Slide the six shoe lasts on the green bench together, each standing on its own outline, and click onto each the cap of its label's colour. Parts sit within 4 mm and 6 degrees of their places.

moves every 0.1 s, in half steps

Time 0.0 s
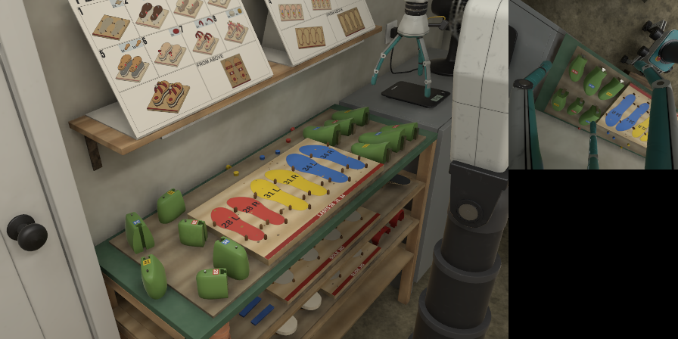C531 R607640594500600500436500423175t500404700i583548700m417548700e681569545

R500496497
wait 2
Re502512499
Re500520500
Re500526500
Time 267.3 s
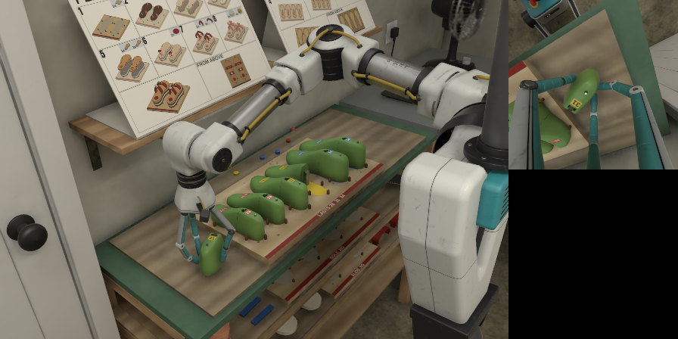C531 R461684460500600499401500517035t500457699i509509698m487509697e537583503

R500464497
R500468497i494481494m502490498
R500476497
R500484497502500499500
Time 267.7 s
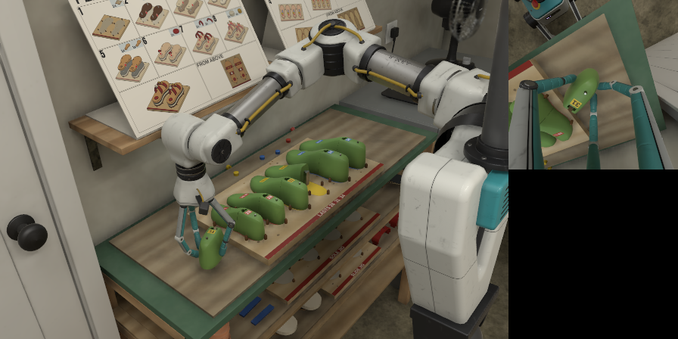C531 R461679460500600499401500517035t500456699i510508698m487508697e538581503

hold
Ri494482494m501489498
hold
hold
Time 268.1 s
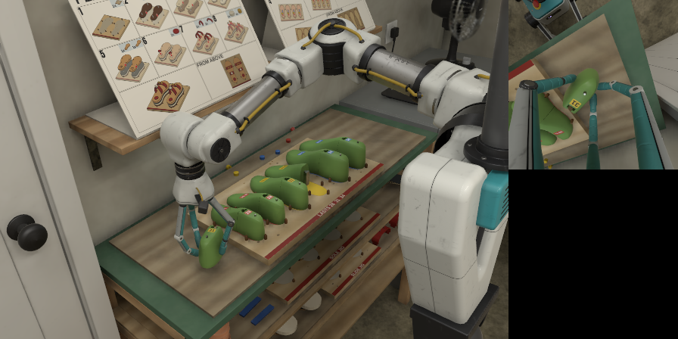C531 R461679460500600500401500517035t500456699i509508698m487508698e538580503

R507490502500498500500
R515480508500494500500i495483495m500489498
R529462522501486502500
R545444535501480502500
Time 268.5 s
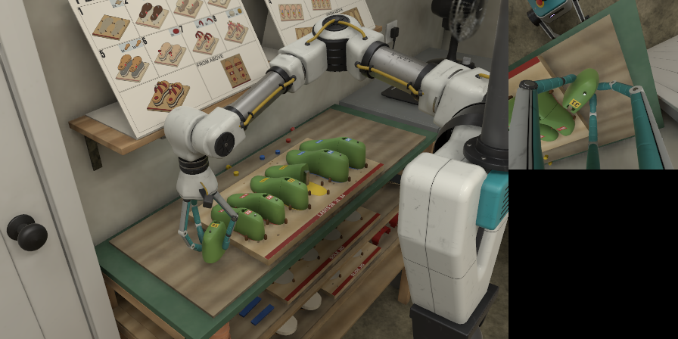C531 R464675462500600500401500512035t500456699i509508698m486508698e540579505

R560426549501472502500
R571416555500468500500
R577414563502462499500e594456546
R583420566502458499500e599456542
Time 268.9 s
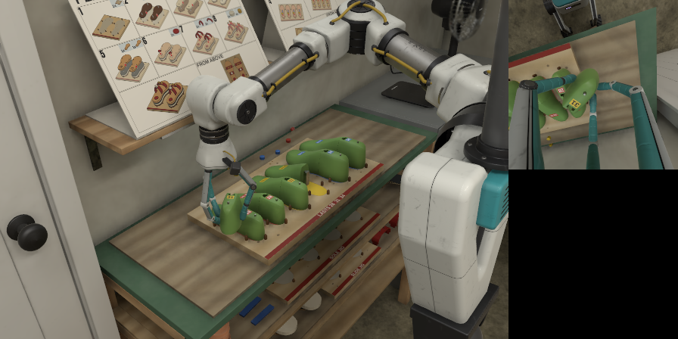C531 R473664470499600500400499497035t500456699i509508698m486508698e553573513

R588438569502452499500
R595458571502446499500
R602476576502440499500
R606490581502436499500e626512540
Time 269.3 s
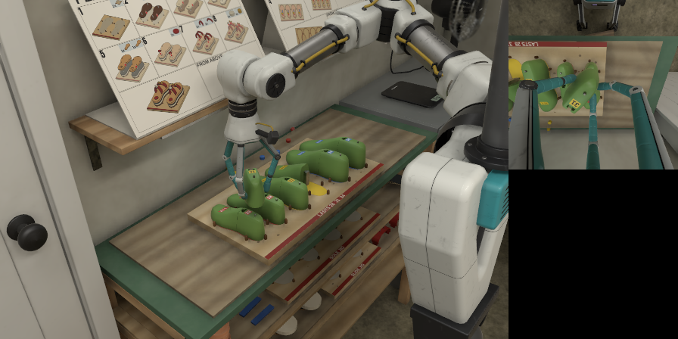C531 R489656484498600501406499465035t500456699i509508698m486508698e571569520

R608498581504434499500e629518534
R608504581504434499500e631522528
R607508582504434499500e630526520
R604510579504438499500e632528513
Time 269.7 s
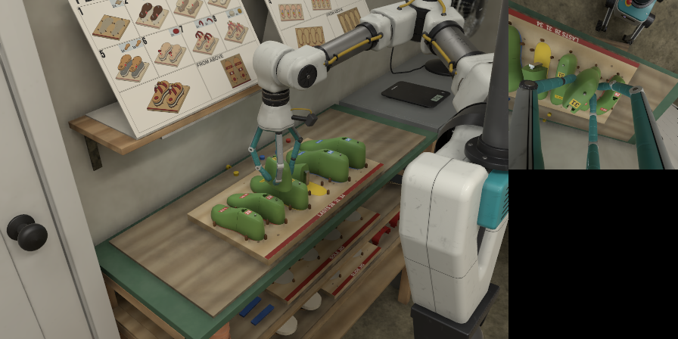C531 R504657496498600502422499437035t500456699i509508698m486508698e592573525

R591514570504444499500e614532508
R575516557504454499500e596526502
R551514538503468500500
R531512521503482500500
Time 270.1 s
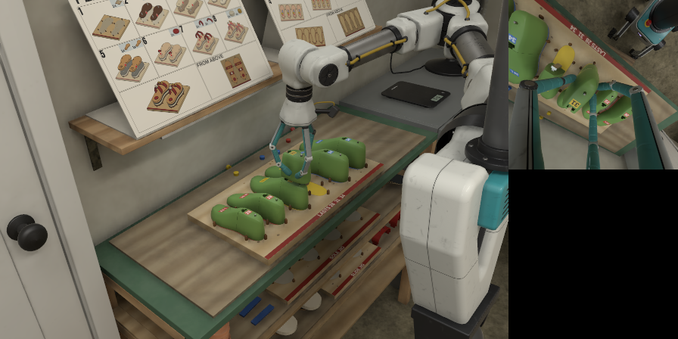C531 R517660507497600502442500418035t500456699i509508698m486508698e608577526

hold
hold
hold
R500498497502500499500
hold
